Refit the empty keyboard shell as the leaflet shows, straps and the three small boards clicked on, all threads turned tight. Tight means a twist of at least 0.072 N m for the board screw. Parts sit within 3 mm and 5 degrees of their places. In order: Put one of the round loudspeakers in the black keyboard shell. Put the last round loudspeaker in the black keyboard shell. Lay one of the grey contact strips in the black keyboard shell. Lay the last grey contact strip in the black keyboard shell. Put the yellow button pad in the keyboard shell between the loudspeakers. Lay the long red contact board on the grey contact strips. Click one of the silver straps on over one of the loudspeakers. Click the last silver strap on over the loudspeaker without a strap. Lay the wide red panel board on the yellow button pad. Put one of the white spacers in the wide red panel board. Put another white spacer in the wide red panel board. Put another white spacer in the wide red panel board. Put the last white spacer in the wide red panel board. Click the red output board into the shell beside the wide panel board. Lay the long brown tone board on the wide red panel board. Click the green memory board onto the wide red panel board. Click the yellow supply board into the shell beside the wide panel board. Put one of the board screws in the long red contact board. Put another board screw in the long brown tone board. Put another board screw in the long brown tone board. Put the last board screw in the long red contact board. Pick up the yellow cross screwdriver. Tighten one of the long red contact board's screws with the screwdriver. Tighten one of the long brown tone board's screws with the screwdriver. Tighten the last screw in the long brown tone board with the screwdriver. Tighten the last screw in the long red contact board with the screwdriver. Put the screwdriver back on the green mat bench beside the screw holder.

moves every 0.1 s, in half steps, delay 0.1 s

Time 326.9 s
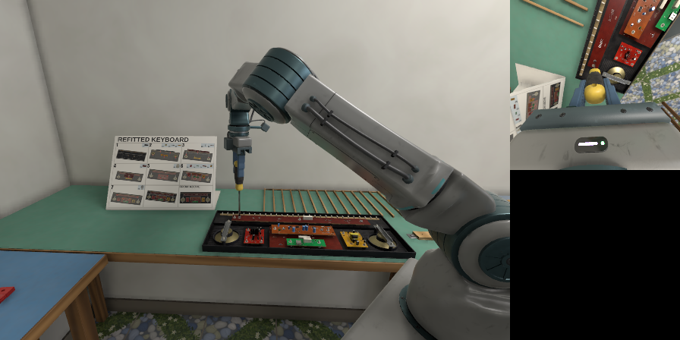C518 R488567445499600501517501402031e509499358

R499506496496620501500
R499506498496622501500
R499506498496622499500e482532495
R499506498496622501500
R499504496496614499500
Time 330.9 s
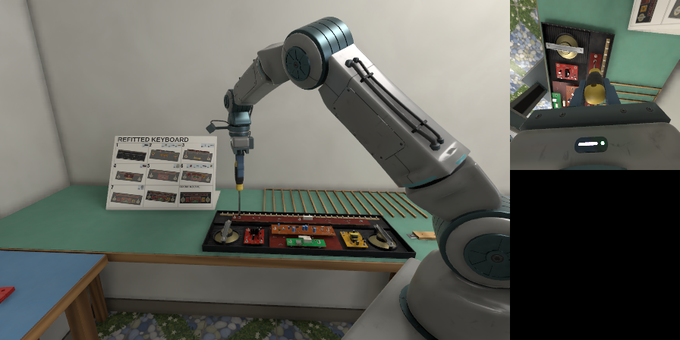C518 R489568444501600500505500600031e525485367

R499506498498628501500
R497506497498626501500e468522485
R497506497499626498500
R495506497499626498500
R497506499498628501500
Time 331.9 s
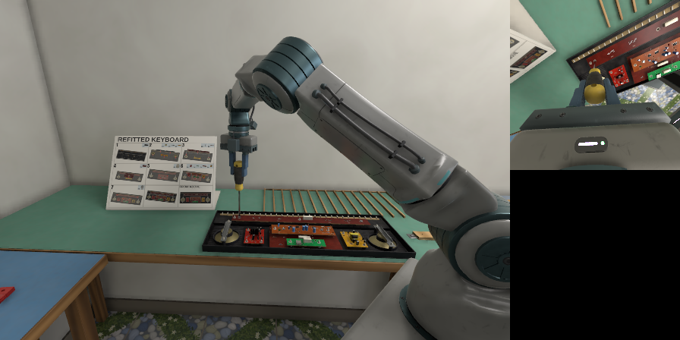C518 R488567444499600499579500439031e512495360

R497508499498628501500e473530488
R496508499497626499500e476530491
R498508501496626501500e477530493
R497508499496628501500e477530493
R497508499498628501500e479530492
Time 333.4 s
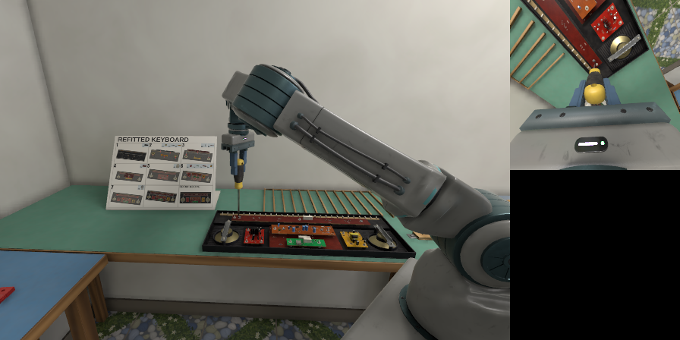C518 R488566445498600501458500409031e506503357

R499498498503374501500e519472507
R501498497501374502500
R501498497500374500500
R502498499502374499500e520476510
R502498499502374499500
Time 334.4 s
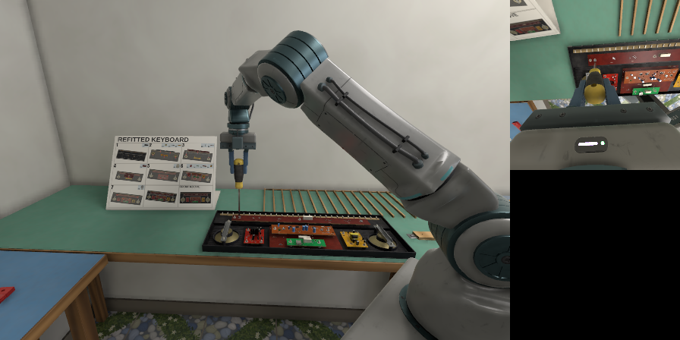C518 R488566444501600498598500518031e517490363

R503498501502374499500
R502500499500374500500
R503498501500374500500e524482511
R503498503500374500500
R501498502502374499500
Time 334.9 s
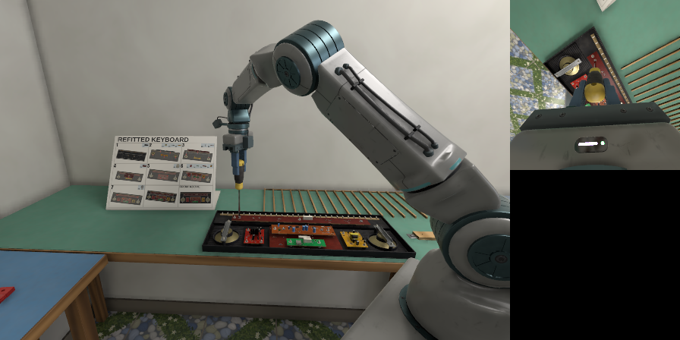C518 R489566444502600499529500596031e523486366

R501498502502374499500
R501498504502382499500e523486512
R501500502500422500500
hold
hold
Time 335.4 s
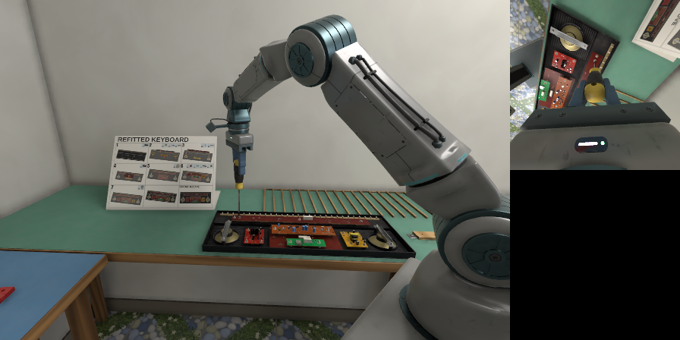C518 R489566445502600501453500588031e528483368

R500500500500500500500
hold
R500504500
R499514498
R499518498500524500500
R497512499500570500500
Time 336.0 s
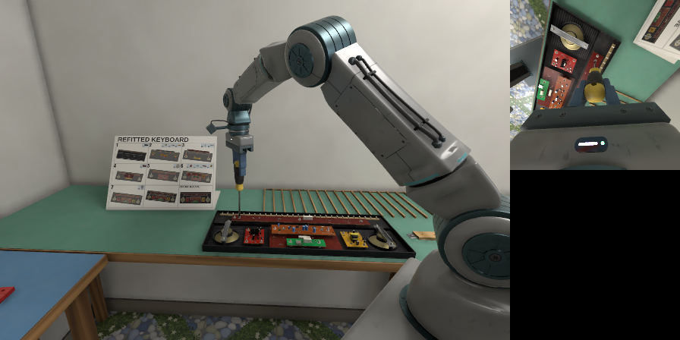C518 R489567444502600501457500590031e527483368

R497512499498610501500e471520488
R497512499498626501500e468522485
R497512497500628500500e468522485
R497512497500626500500e472520486
R497512499498628501500e473522488
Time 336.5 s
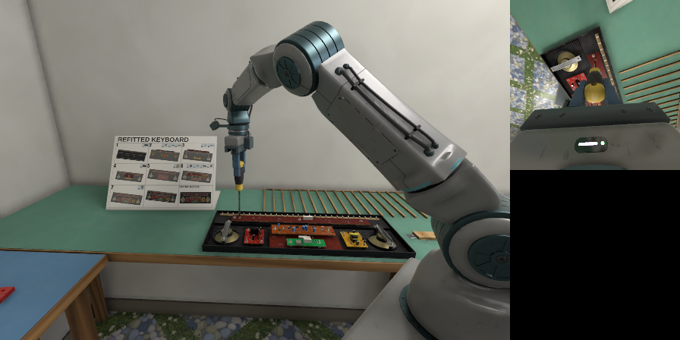C518 R489567444502600499554500584031e521487365

R497514499498628501500e474522489
R496514499498628501500e473524488
R496514499498626501500e473524488
R496514499497626499500e473524488
R496514499497628499500e472524486
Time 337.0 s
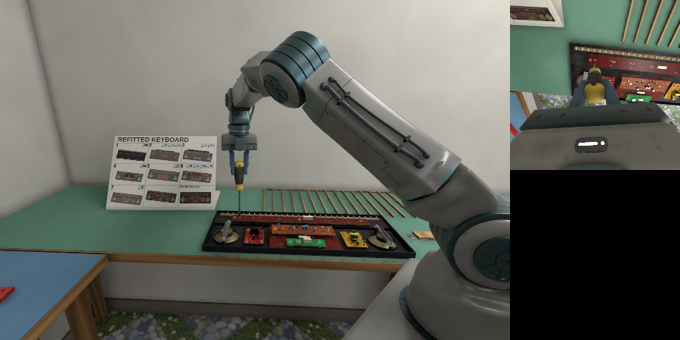C518 R488567444499600498600501491031e515492362

R497514499498628501500e472526486
R497514499498628501500e474528485
R497514499497628499500e475528487
R497514499496628499500e475528487
R497516499496628501500e473530488
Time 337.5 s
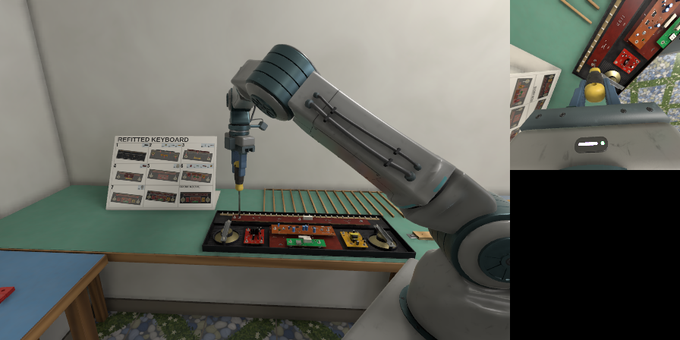C518 R488567445497600500538501407031e510498358

R497516499496626501500e476532489
R497516497496626499500e476534491
R497516499496628499500e477536493
R497516497496628501500e477536493
R497516497496628501500e479534494
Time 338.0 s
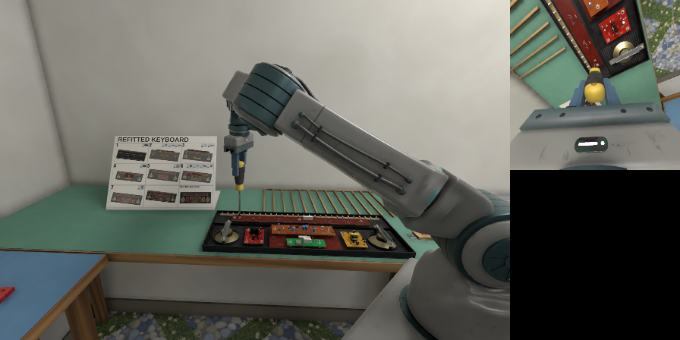C518 R488567445498600503435501424031e504505356

R497510497496602501500e485526498
R497500497496554501500
R497494497496490501500
R497494497496430501500
R499494496496392501500e518474509
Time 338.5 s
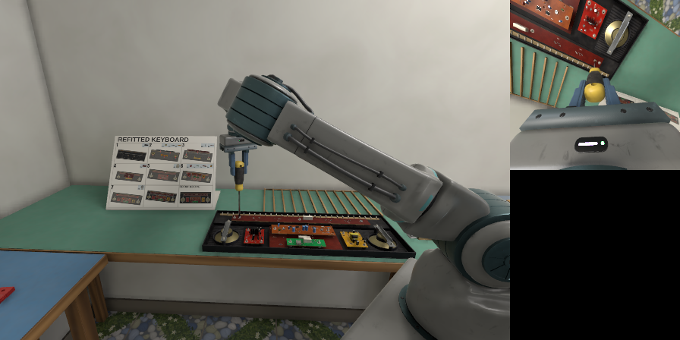C518 R488566445499600503419501442031e504506355

R499498496499376503500
R499500498501374502500
R500500500501374502500e520474510
R500500500500374500500
R500498500502374499500
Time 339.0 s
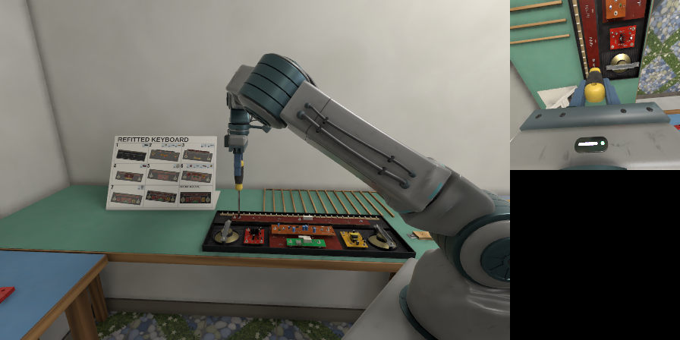C518 R488566444497600500513500401031e508499358

R501498497503374501500
R502498499501374502500e521478512
R502500499500374500500
R502500499502374499500
R502498499502374499500
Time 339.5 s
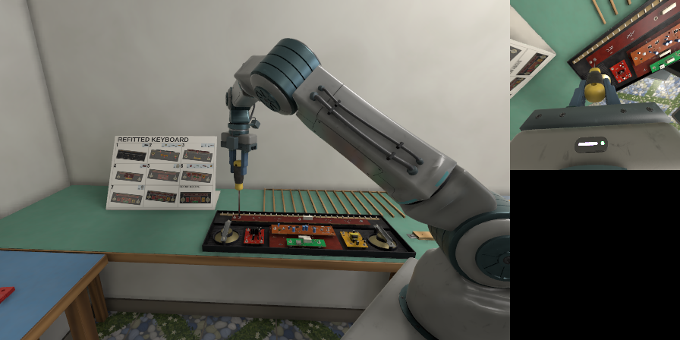C518 R488566444499600498594500466031e514493361

R503498501502374499500e523482512
R503500501500374500500
R502498499500374500500
R503498501500374500500e522482510
R501498502502374499500
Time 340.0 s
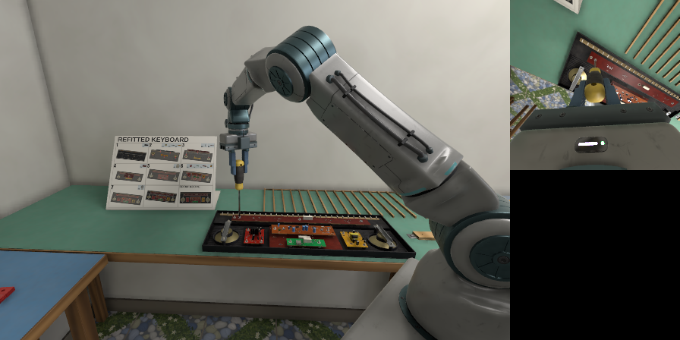C518 R488566444501600498573500568031e520488365

R501500502502374499500
R503498501500374500500e524484511
R503498501500374500500
R501500502500374500500
R500498500503400501500
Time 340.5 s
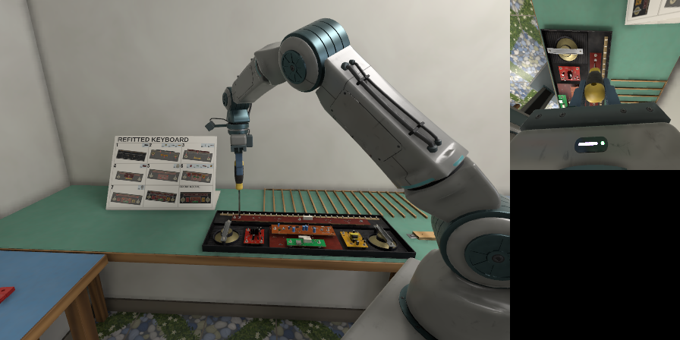C518 R488566444503600500473500596031e526484368

R501500502501448502500
R500500500500484500500
hold
hold
R500508500
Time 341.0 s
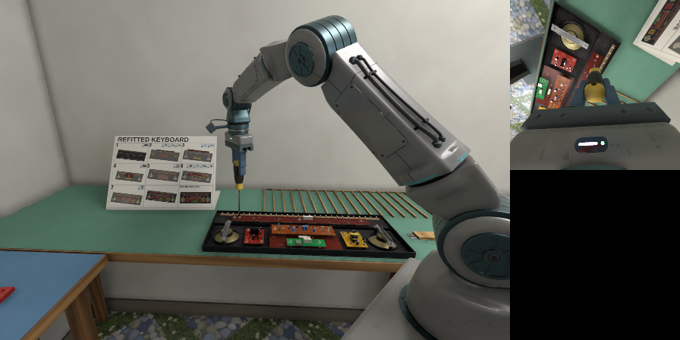C518 R489566444502600501451500587031e528483368

R498516501500508500500
R499516498500548500500e481512493
R499512498500594500500e472518486
R497512499500620500500e468520485
R497512499498626501500e469522489
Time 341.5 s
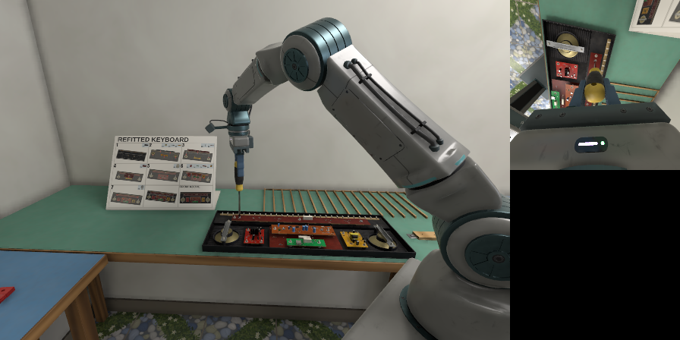C518 R489567444502600500501500600031e524486367

R497512499498628501500
R497512499498628501500
R497512497497628499500
R497512497498628501500e472522486
R497512497498626501500e470524484
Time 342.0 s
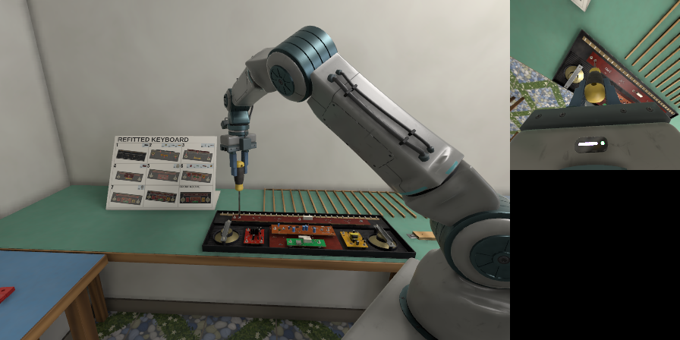C518 R489567444501600498589500545031e518490364

R497512499498626501500e471526486
R496512499497628499500
R496514499497628499500
R497514499498628501500
R497514499498626501500e474526485
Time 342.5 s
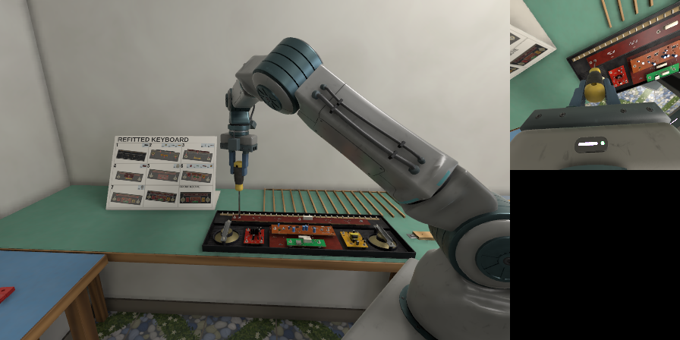C518 R488567444498600499581501442031e513495360

R497514499496628501500e472530486
R497514499496628501500e472532486
R497514499496628501500e475532487
R497514499496626501500e476532489
R497514499496626499500e476532491
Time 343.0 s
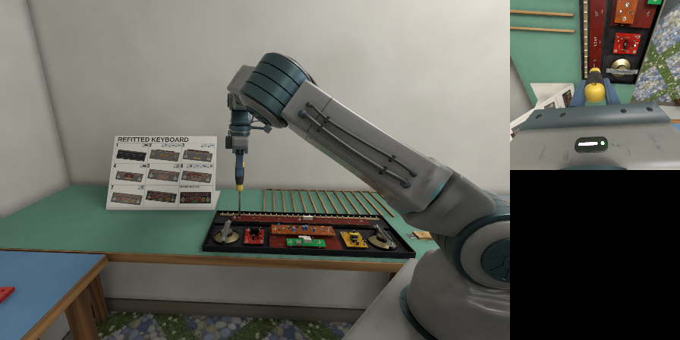C518 R488567445497600502486501401031e507501357

R497514497496628499500e476534491
R497516497496628501500e479534492
R497514497496620501500e482534495
R497504497496578501500
R497496497496526501500
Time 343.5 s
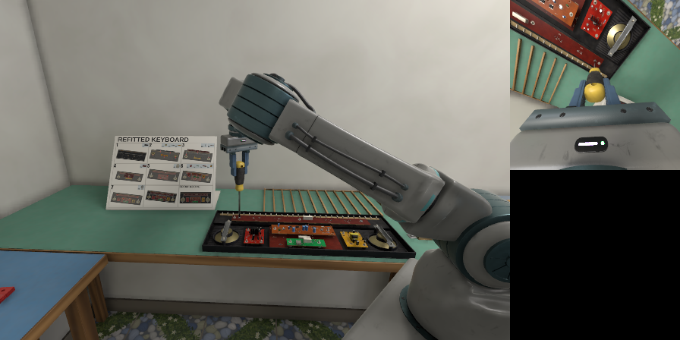C518 R488567445499600504410501456031e502508355

R497494497498458501500
R499494496499408503500
R499496496499380503500e520468510
R499498498498374501500
R500498500500374500500
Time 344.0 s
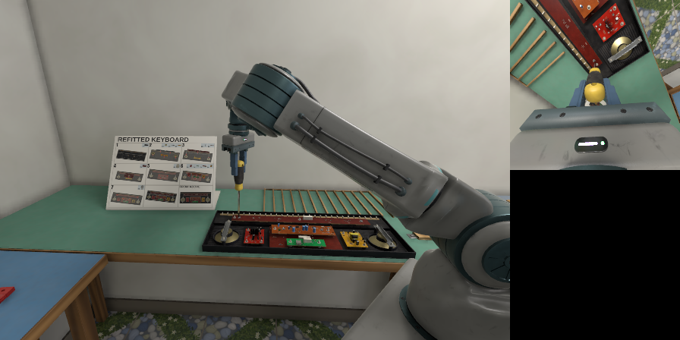C518 R488566444498600502461500408031e506502356

R500498500500374500500e521474512
R502498499501374502500
R500500500502374499500
R502498499502374499500e521478512
R502498499502374499500
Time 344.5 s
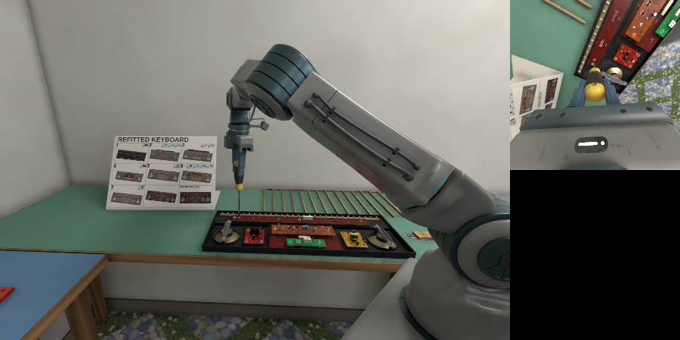C518 R488566444498600499564500423031e512496359

R502500499500374500500
R502498499500374500500e521480514
R502498499500374500500
R500498500500374500500
R503500501502374499500e521482512
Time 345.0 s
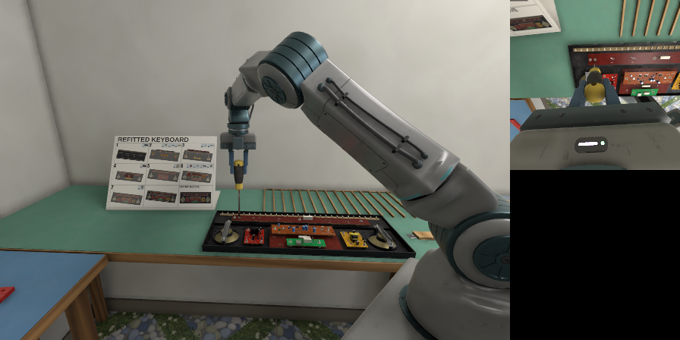C518 R488566444501600497598500522031e517491363

R503500501503374501500
R502500499500374500500
R503498501500374500500e523484512
R501498504502374499500
R501498502502374499500
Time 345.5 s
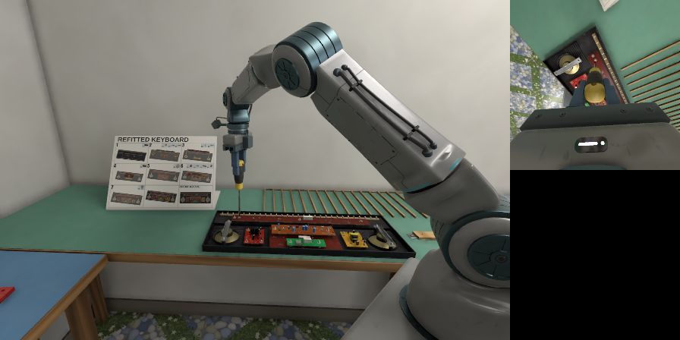C518 R488566444502600499526500597031e523486366

R500498500502374499500
R503500501500382500500e522486510
R500500500500422500500
hold
hold
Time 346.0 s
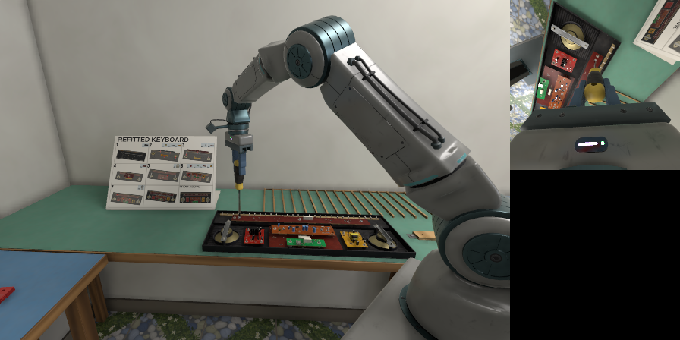C518 R488566444502600501450500586031e527483368

R500498500500500500500
hold
R500504500
R503516501
R501518502500526500500
R500512500500572500500
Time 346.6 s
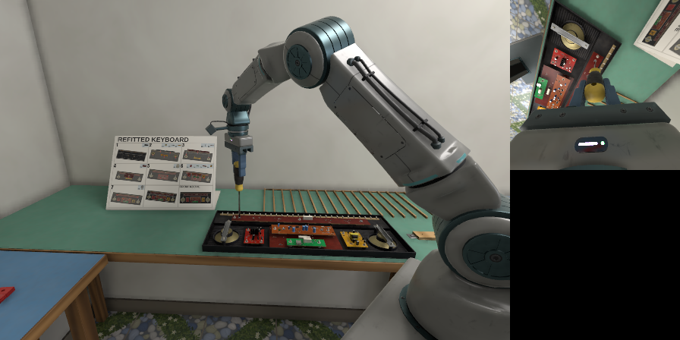C518 R489567444502600501454500589031e527484368

R500512500500610500500
R497512499500626500500e469522487
R497512499498628501500e467524487
R497512499497628499500e469524487
R497512499499628498500e471522488
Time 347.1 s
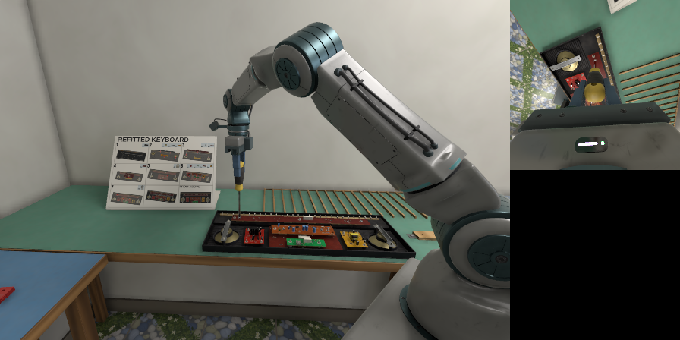C518 R489567444502600498552500586031e521488365

R497512499499628498500e473524488
R497512499497628499500e473526488
R497512499498628501500e475524487
R497512499498628501500e475522487
R497512499497626499500e475524487
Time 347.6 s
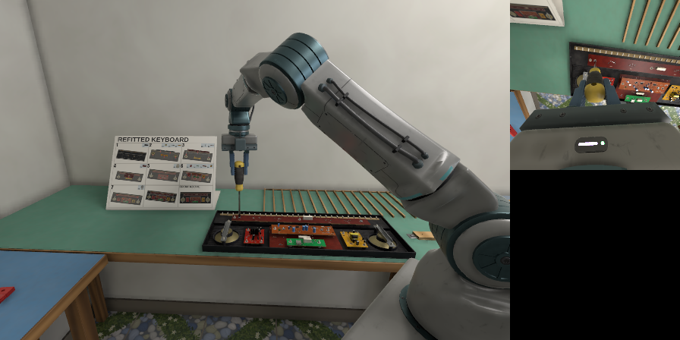C518 R488567444499600498600501493031e515493362

R497514499497626499500e473524488
R497514499497628499500e474526485
R497514497497628499500e474528485
R497514499497628499500e474530485
R497514499498628501500e474530485
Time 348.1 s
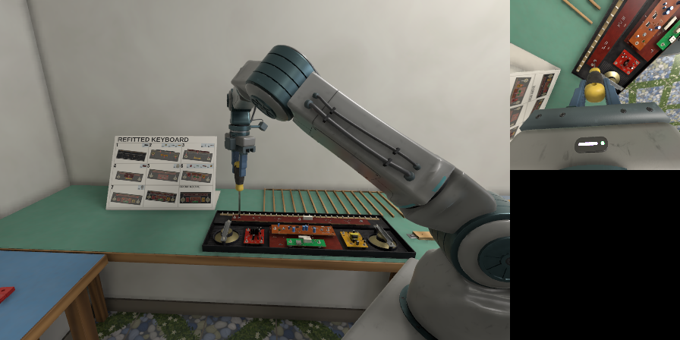C518 R488567445498600500540501408031e509498359

R497514499496628501500e475532487
R497514499496628499500
R497514499496628499500
R497516497498628501500e476534491
R497516497498628501500e476538491
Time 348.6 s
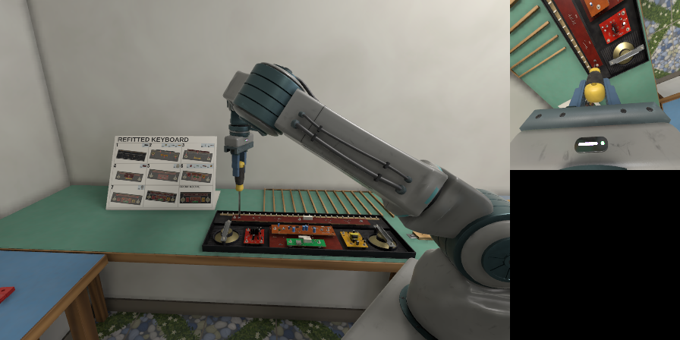C518 R489567445498600503437501423031e504505356

R497510497497602499500e482530495
R497500499496554501500e494512500
R497494497498492501500
R497494497498436501500
R499494496499400503500
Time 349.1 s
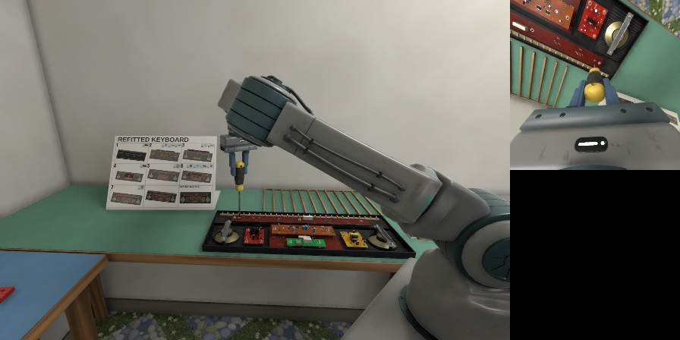C518 R488566445500600503419502442031e503506355

R499498498499386503500e518472511
R500498500499384503500
R500500500500382500500
R502498499500382500500e520476510
R502498499503384501500
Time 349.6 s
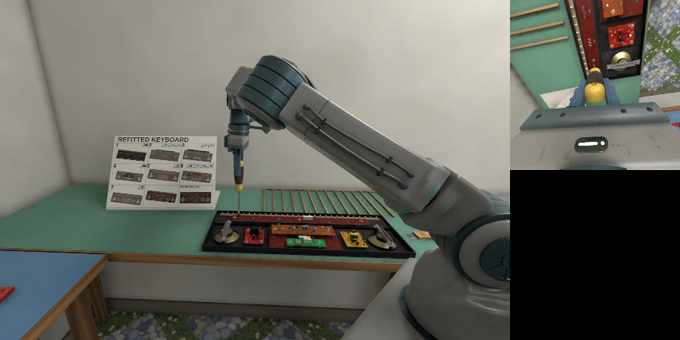C518 R488566444497600500506500400031e508499358

R500500500503384501500
R500498500500384500500e519482513
R502498499500382500500
R502500499500384500500
R502498499503384501500
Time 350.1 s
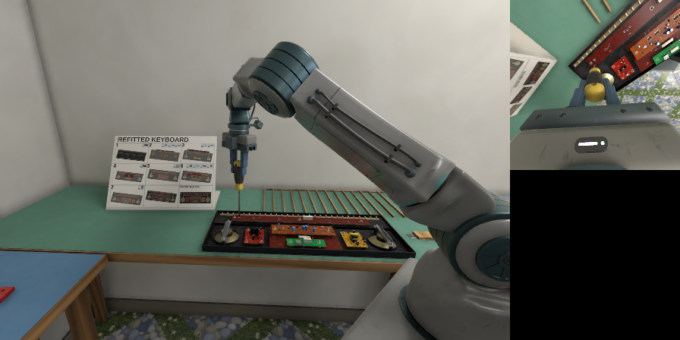C518 R488566444499600497588500452031e513494361

R503498501503384501500e518484509
R500500500500382500500
R502500499500382500500
R503498501502408499500
R502498499502452499500
